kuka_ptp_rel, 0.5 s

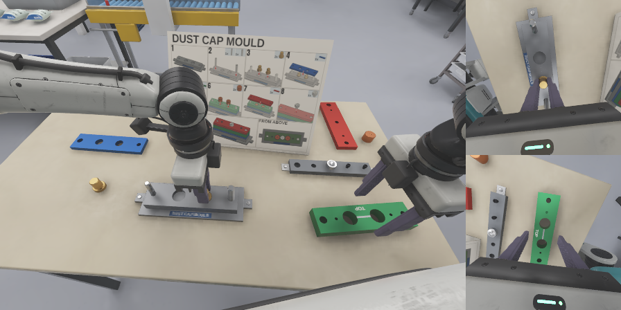R joints 120 92 -121 141 -92 90 145, 269 -336 61, 0 0 -100, -99 10 0, 78. L joints 101 15 -105 105 97 -75 -16, 381 12 50, 0 0 -100, 97 -24 0, 21. Torso joints 353. Base. Camera 145 -13 466, 62 -11 -77, -18 -98 0

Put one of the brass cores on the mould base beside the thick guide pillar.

L: PTP_REL {A1 -0.33, A2 -0.02, A3 -0.20, A4 -0.08, A5 -0.31, A6 0.24, A7 -0.01}
L: GRIP(33.7)
